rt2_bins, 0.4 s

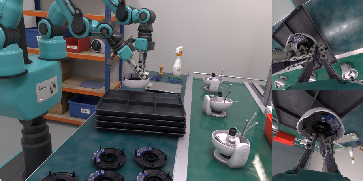R 602 -17 192, 54 32 -78, -51 86 0, 13. L 592 28 188, 0 -10 -100, 21 97 -9, 1. Camera 805 -972 477, -21 91 -34, 97 25 5

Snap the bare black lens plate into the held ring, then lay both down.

0 133 130 126 128 128 126 226 128 128 128 128 128 128 255
